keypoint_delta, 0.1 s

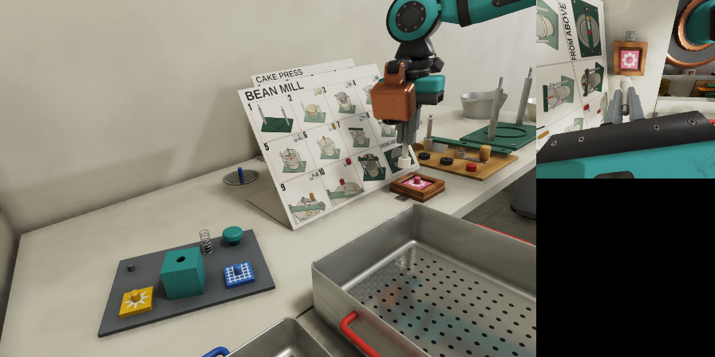R 264 208 617, -1 100 -1, 75 0 -66, 11. Camera 343, -5 40 92, 99 11 0

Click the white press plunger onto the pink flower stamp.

R534514512509500495493500509
